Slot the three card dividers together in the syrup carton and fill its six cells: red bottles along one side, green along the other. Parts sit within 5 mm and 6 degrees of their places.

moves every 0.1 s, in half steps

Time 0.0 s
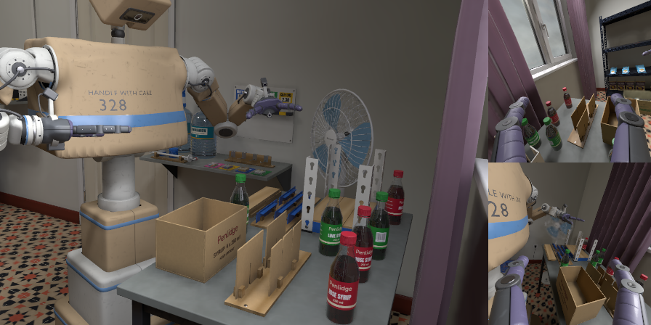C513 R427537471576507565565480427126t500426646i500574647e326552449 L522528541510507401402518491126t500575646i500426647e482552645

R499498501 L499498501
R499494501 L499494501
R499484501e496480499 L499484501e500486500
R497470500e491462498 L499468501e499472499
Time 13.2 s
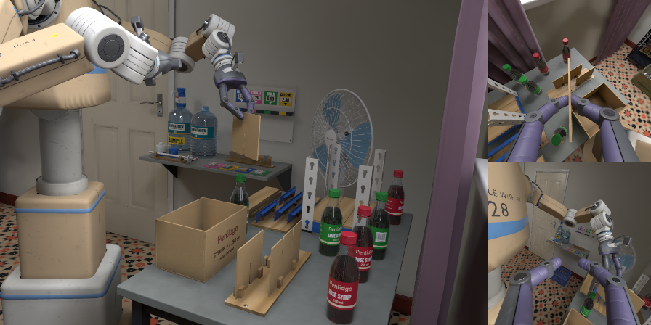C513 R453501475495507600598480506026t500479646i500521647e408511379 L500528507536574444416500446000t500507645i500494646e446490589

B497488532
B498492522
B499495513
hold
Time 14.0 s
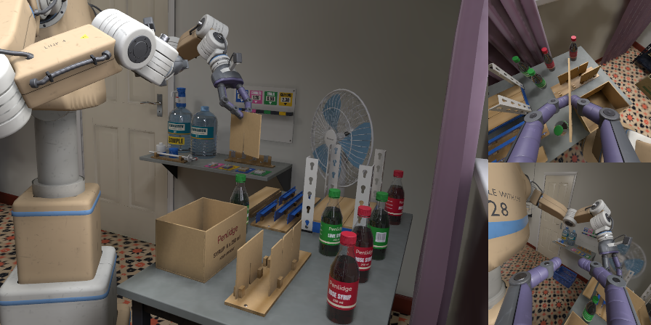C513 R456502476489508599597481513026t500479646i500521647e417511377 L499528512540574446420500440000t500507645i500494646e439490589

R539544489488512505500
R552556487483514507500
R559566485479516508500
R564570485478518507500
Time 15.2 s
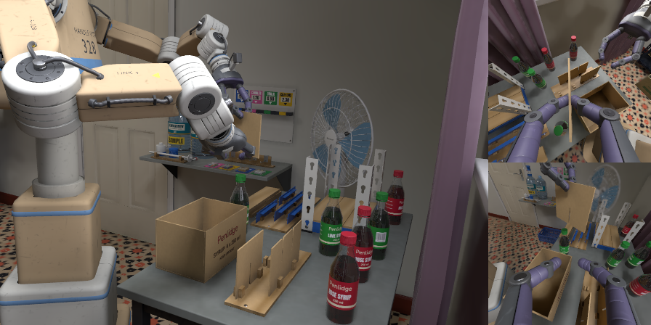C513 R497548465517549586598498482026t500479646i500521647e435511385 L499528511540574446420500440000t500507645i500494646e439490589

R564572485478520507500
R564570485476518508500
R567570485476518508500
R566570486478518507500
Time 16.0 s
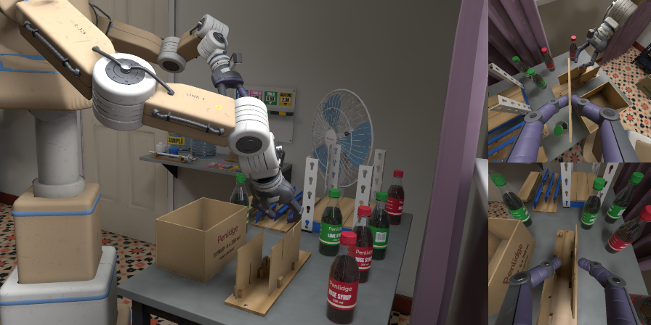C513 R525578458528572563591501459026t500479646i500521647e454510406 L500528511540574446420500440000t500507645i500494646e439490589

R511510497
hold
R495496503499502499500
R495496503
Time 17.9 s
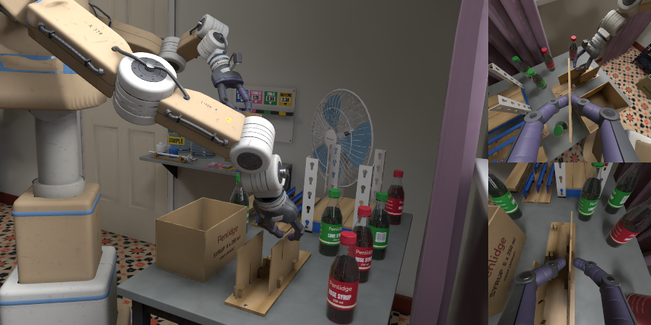C513 R527589458528574561590500457009t500487646i500512647e459509416 L499528511540574446420500440000t500507645i500494646e439490589

R494508500t500505500i500494499
Rt500505500i500494499
Rt500505500i500495500
Rt500504498i500493497
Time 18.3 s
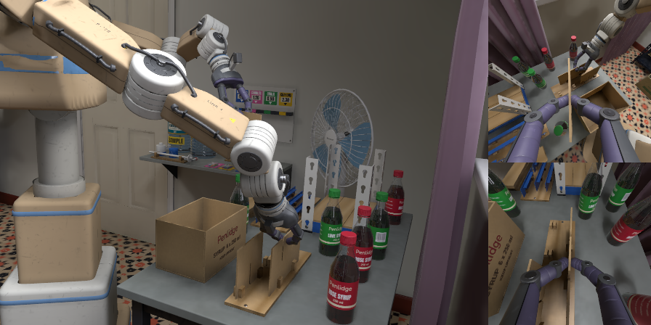C513 R527591458529574561590500457000t500491646i500508647e461507420 L499528511540574446420500440000t500507645i500494646e439490589

Rt500513492i500479488
Rt500521487i500468478
Rt500524486i500466477
hold
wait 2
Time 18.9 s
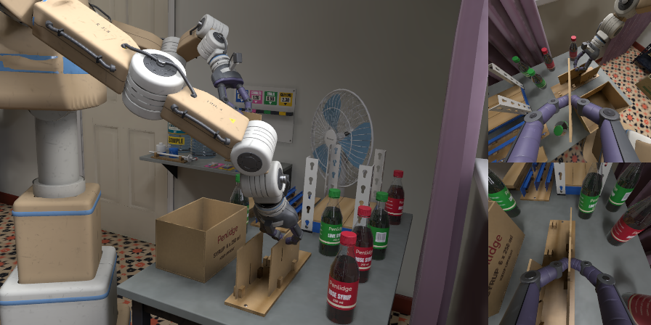C513 R527591458529574561590500457000t500493645i500506646e461507420 L499528511540574446420500440000t500507645i500494646e439490589

R492476503 L504504504500494500500
R492454503 L513512506500488500500
R493430499 L522520506500480500500
R492414500 L532528507500472500500e497522479
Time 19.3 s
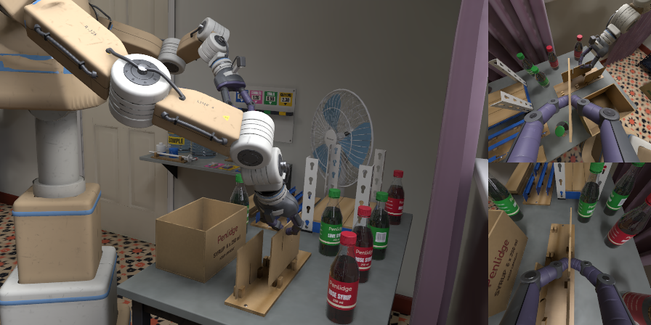C513 R527583458529575560590500457000t500493645i500506646e456510411 L503531512544575450425500434000t500507645i500494646e439491588

R488398505 L537532509500468497500e495534466
R479390511 L542536510500466497500e491542462
R460398521 L539534511500468500500t500477486i500532479e491536462
R438408530 L535532509500472500500e492528464
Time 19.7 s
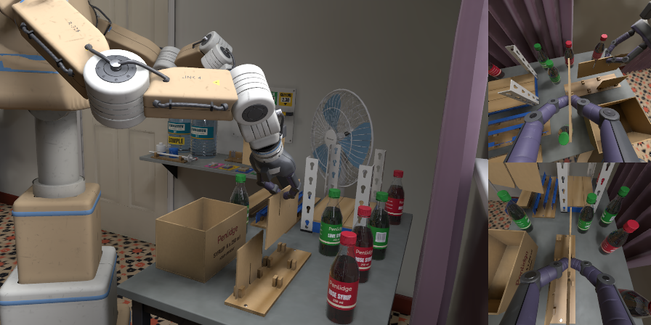C513 R524565459529575560590500457000t500493645i500506646e451509400 L511538514553575460440500420000t500507645i500494646e438499581

R420422538501500499500e474498463 L525524509501478499500e494520473
R410440543e475494465 L513512506500484497500e496512483
R399456550e476502473 L504504504e498506490
R398474551e480502480
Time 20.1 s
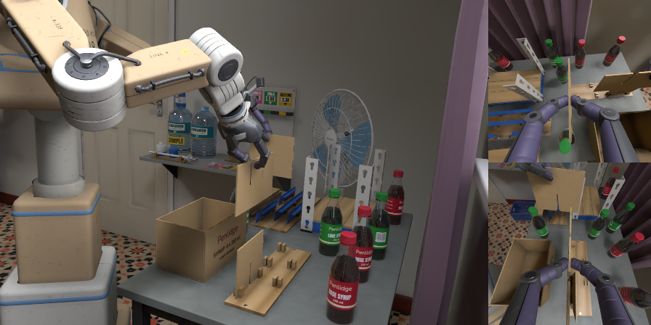C513 R505549467531575559590498456000t500493645i500506646e445509392 L517542515558575468452500412000t500507645i500494646e437502577

R395492551501500501500e479504481 L499498501501498499500
R397508550e477514493
R401522548
R413530543
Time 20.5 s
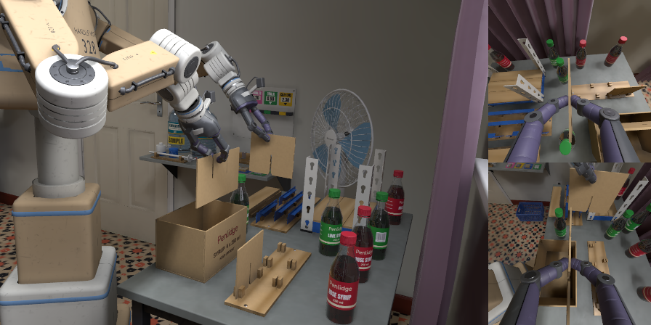C513 R483551477531574559589499455000t500493645i500506646e439512390 L517543515559575469453500412000t500507645i500494646e437502577

R446534527e470536513
R474532511e471532512
R490520505e482518505
R496506502
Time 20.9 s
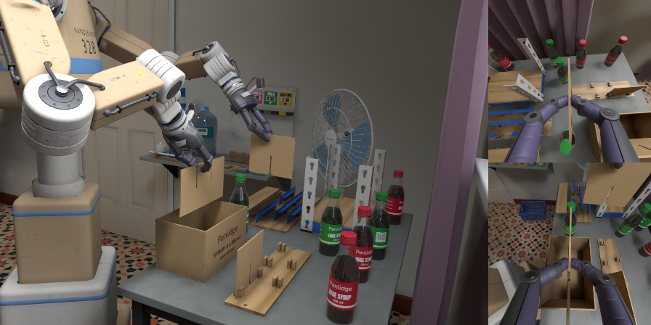C513 R476558481530574560590499456000t500493645i500506646e433518392 L517543515559575469453501412000t500507645i500494646e437502577

hold
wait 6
R499498501
hold
hold
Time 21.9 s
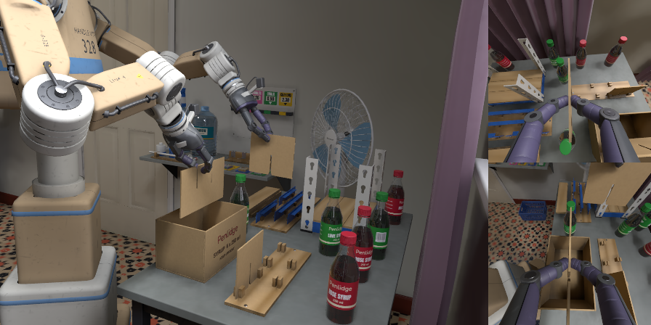C513 R477558481530574560590499456000t500493645i500506646e433518392 L517543515559574469453501412000t500507645i500494646e437502577

hold
R500508503501502499500
R502518504
R499520501
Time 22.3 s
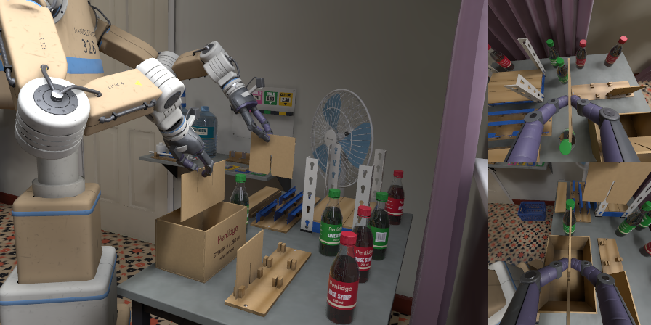C513 R477561481531574560589499455000t500493645i500506646e431520392 L517543515559574469453501412000t500507645i500494646e437502577

R497518500
R497520500
R499522501
R497536503
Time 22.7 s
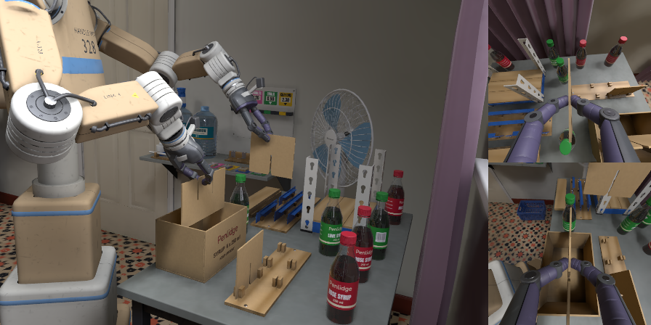C513 R477566481531574560589499455000t500493645i500506646e428522392 L517543515559574469453501412000t500507645i500494646e437502577

R497550503
R496558502
R497560500
R497562500
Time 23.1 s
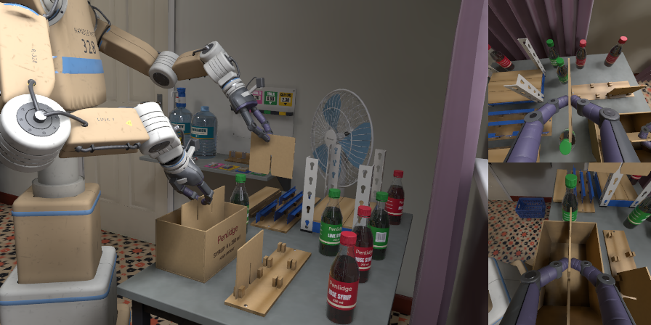C513 R477578481531574560589499455000t500493645i500506646e422526394 L517543515559574469453501412000t500507645i500494646e437502577

R496560502
R496552502501502499500
R497542500
R497530500
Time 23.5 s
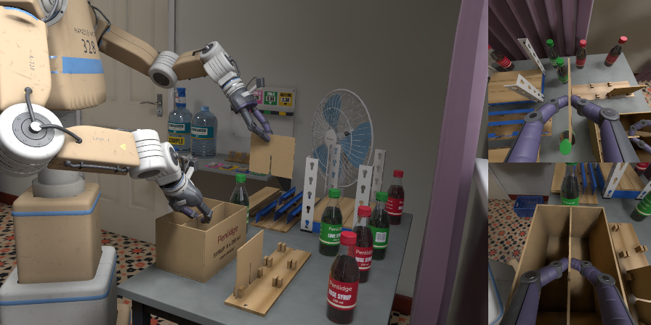C513 R477590481531573561589499455000t500493645i500506646e418530397 L517543515559574469453501412000t500507645i500494646e437502577

R497518500
R496506502
R496500502
hold
hold
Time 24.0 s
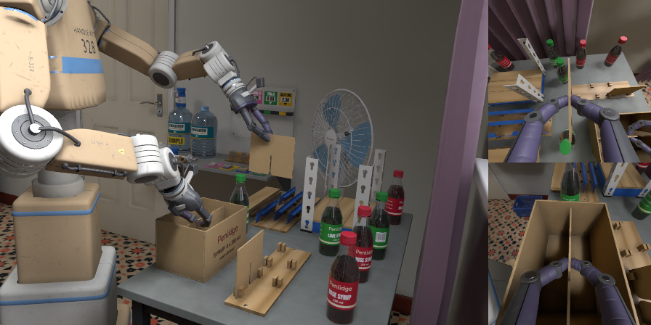C513 R477592481532573561589499455000t500493645i500506646e417530398 L517543515559574469453501412000t500507645i500494646e437502577

L479502505e490520505
L457508510e475544510
L434516511e457568510
L415520508e440584498
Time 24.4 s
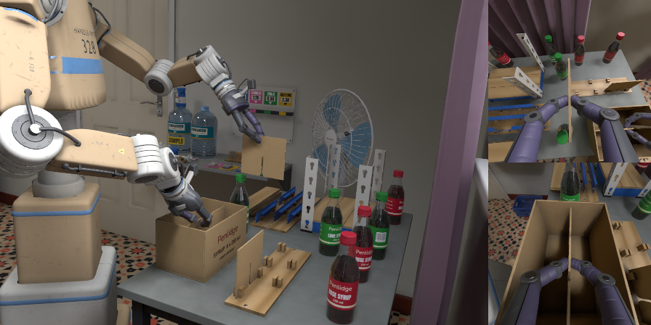C513 R477592481532573561589499455000t500493645i500506646e417530398 L509545516559574469453500412000t500507645i500494646e431510578

L403528494500498500500e425590482
L402532477500496500500e419584471
L413534457e428564473
L424532438500498500500e450540484
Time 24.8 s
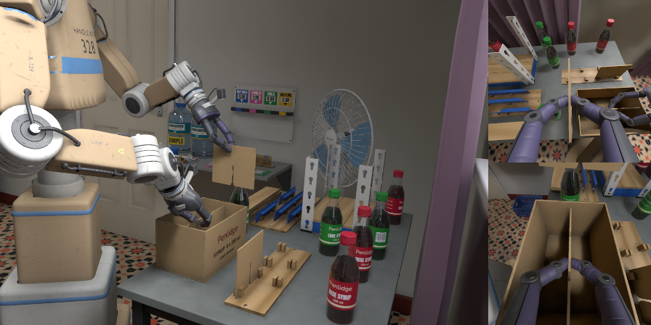C513 R477592481532573561589499455000t500493645i500506646e417530398 L490552512560574470454500411000t500507645i500494646e415528573

L439528427501498499500e480514490
L452524428501498499500e502500489
L470516444499498499500e509494487
L481510461
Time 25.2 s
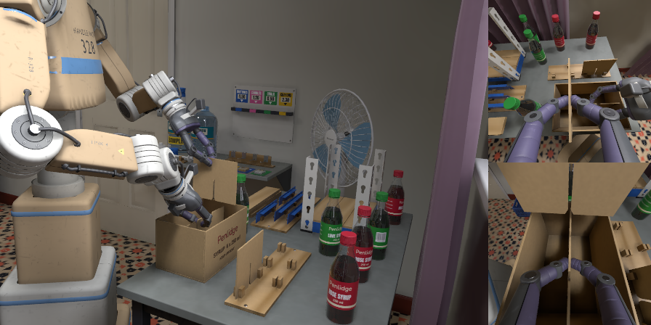C513 R477592481532573561589499454000t500493645i500506646e417530398 L480557497561574471456501410000t500507645i500494646e413529571

L491502484
L496500496
L497498500500500500500
hold
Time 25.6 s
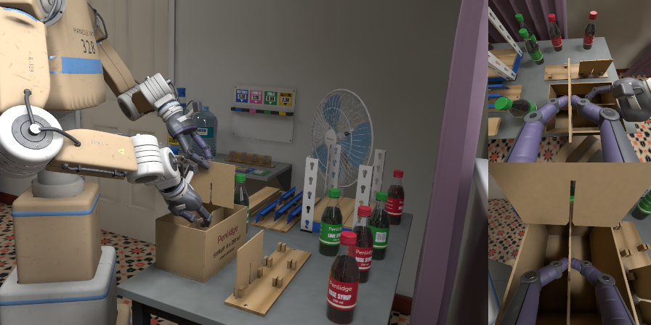C513 R477592481532573561589499454000t500493645i500506646e417530398 L479558494561574471456501410000t500507645i500494646e414529570

hold
hold
hold
L499508501
L499518501500498500500
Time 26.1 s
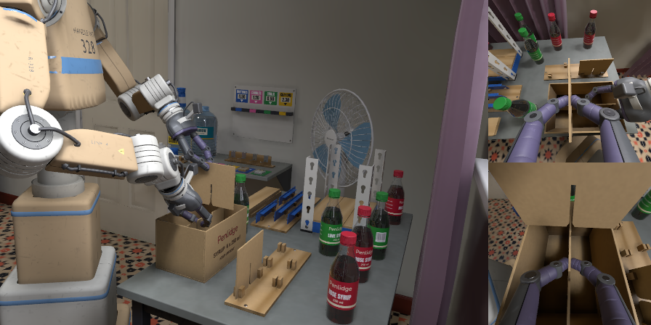C513 R477592481532573561589499454000t500493645i500506646e417530398 L479560494561574471456501410000t500507645i500494646e414528570

L499518501
L499518504
L497520503
L497522500e497502503
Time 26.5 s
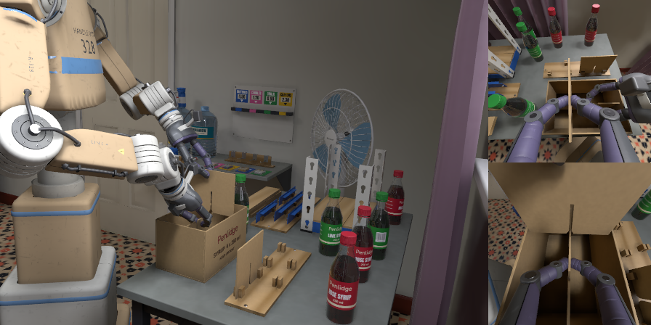C513 R477592481532573561589499454000t500493645i500506646e417530398 L479564494561574472457501410000t500507645i500494646e415528572

L497522500e496502502
L496526502e499500504
L497536503
L499546501
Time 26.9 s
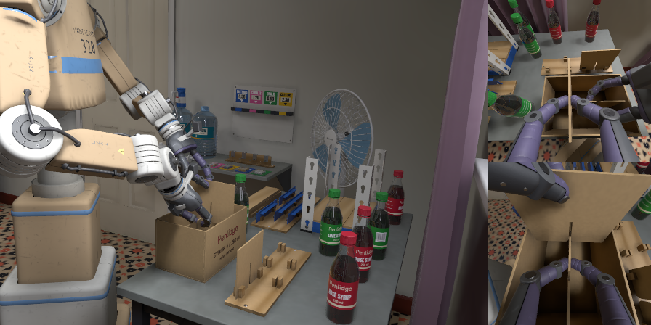C513 R477592481532573561589499455000t500493645i500506646e417530398 L479572494561574472457501410000t500507645i500494646e415528572

L499552501
L496554502
L496554502
L497552503
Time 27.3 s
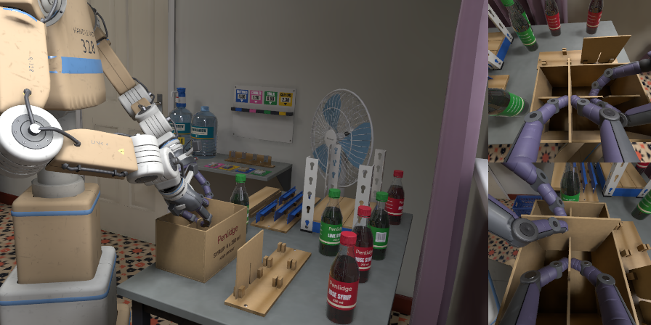C513 R477592481532573561589499454000t500493645i500506646e417530398 L479583494561574472457501410000t500507645i500494646e414528571

L497546503e501500490
L496534502
L499524501
L499516501
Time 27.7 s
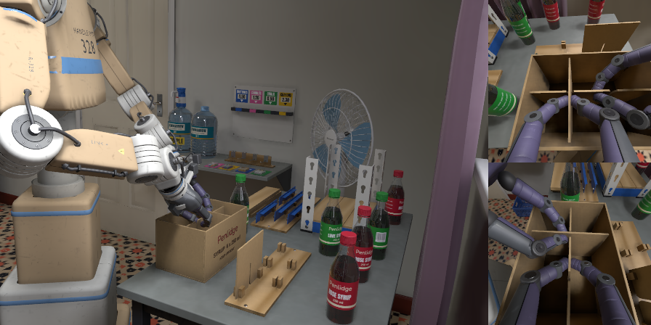C513 R477592481532573561589499454000t500493645i500506646e417530398 L479592494561574472457501410000t500507645i500494646e414529569

hold
hold
Rt500517491i500474485 Lt500483490i500526485
R499496501t500506497i500490496 L496498502t500494497i500509496
R499490501t500499500i500501500 L496488502t500501500i500499500
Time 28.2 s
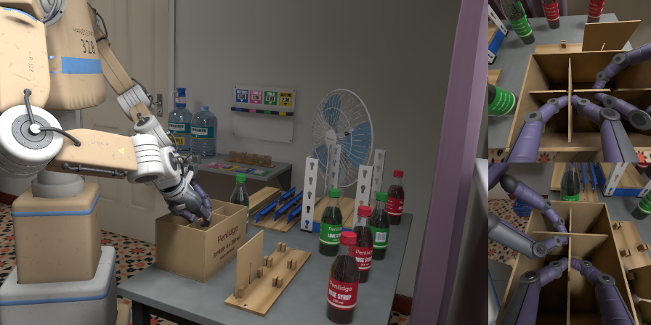C513 R477592481531573560589499455000t500492645i500506646e418530398 L479592494561574472457501410000t500508645i500493646e414529569

R499482501t500497500i500503500 L497476503t500503500i500497500
R497460500t500496500i500505500 L502450504t500504500i500496500
R501444496t500487500i500514500 L505430510499504499500t500513501i500486500e510492525
R521448473499498501500t500489500 L523420531497512497500t500511501i500488500e511490545
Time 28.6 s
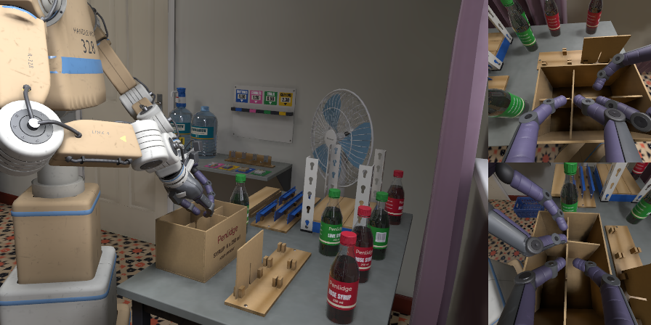C513 R478584480531573560589499455016t500482646i500516646e419528396 L480581495561574470455501411016t500517646i500485646e415528573

R544462448t500493500i500508500 L546422554495518493500e510488557
R560480430499498501500i500503500 L558426568495522493500e512484562
R564490423499498501500 L558430570494524495500e519474557
R564494423 L556432569494524495500e526464552
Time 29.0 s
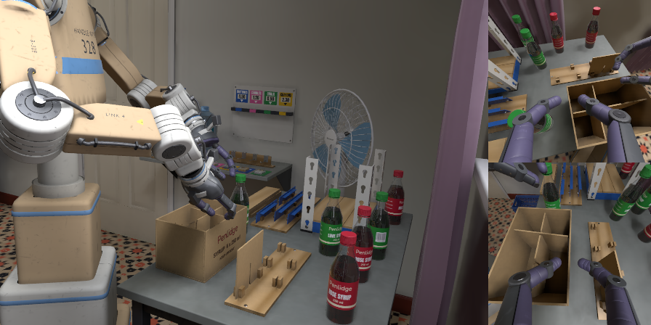C513 R491580465530574560590500456025t500479646i500521646e426521390 L492565509558569458441500419026t500522646i500479646e417525585

R563496420500498500500 L558430570493526493500
R558496426499498501500 L558432570494526495500
R553496435 L558432570494526495500
R538496454 L555436565494524495500
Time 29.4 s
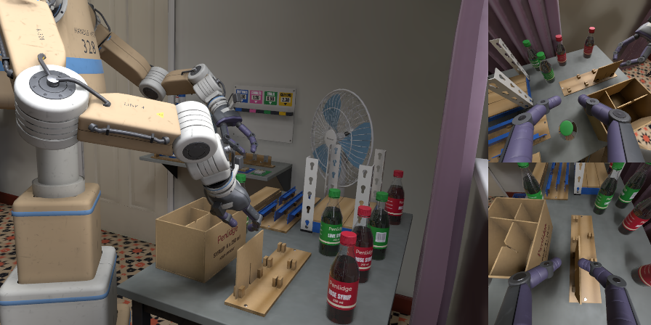C513 R504580450528575560590501457025t500479646i500521646e433515388 L505551524552565444427500432026t500522646i500479646e424514595

R524496470 L549440560494520495500
R511496485 L535452548496516496500
L522468533497510497500
L509482516499506499500
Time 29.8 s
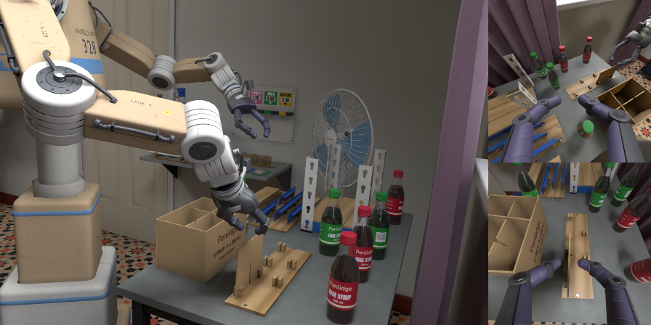C513 R506580447528575560590501457025t500479646i500521646e436514389 L512543532548562437420500440026t500522646i500479646e429505599

R496498502
hold
hold
hold
hold
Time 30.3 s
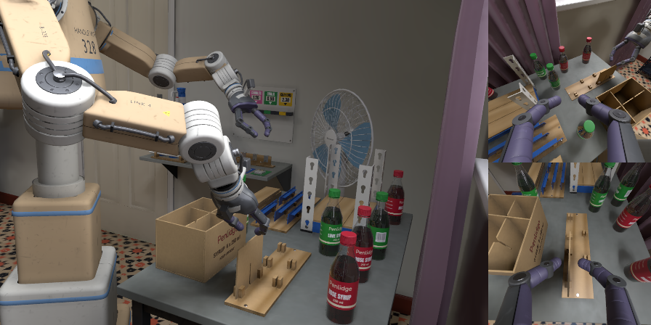C513 R506581447528575560590500457025t500479646i500521646e436514389 L513543532547562437420500440026t500522646i500479646e430504599

R496508502t500504500i500495500
R496522502
R496530502t500504500
R499532501500500497500t500504500i500495500
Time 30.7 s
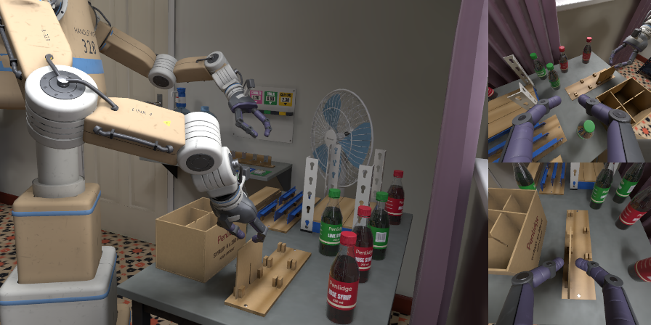C513 R506585447528575560590501457017t500483646i500517646e436515390 L513543532547562437420500440026t500522646i500479646e430504599

R497530503t500504500i500495500
R497522500t500504500i500495500
R496510502t500504500i500495500
Rt500504500i500495500
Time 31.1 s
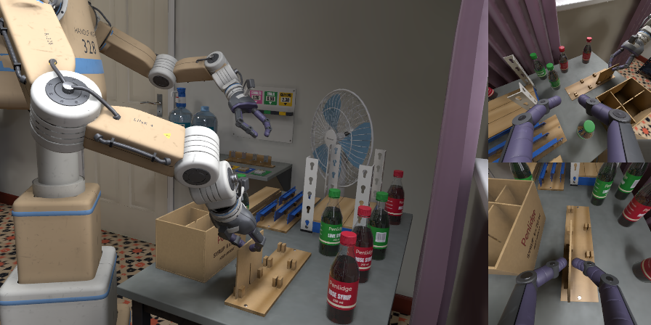C513 R506591447529574560590500457005t500488646i500510647e436517392 L513543532547562437420500440026t500522646i500479646e430504599

Rt500504500i500495500
R497496500t500504500i500495500
Rt500504500i500498500
Rt500507496i500487493
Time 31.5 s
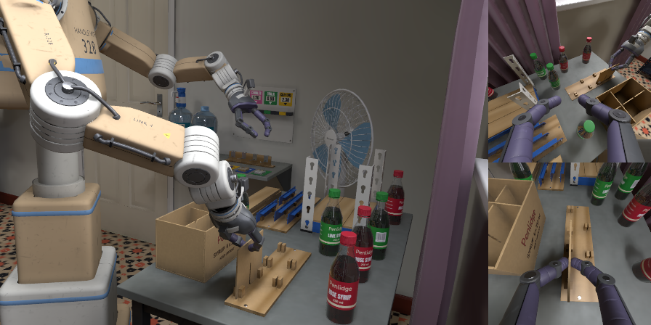C513 R506590447529574560590500457000t500491646i500508647e436517392 L513543532547562437420500440026t500522646i500479646e430504599

Rt500516491i500474484
Rt500523486i500465476
R497494503t500522487 L497498506500498500500t500507500i500493500
R497482503 L498498520500494500500t500511500i500489500
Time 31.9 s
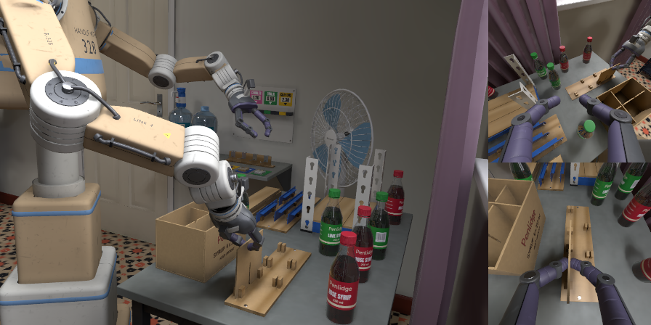C513 R506590447529574560590500457000t500493645i500506646e436517392 L513543533548562437421500439033t500525646i500476646e430504599

R497466500i500467478 L496496537500488500500
R496450502 L498496560500478500500
R496438502 L499498582500470500500e468510544
R497422503 L500498596500466500500
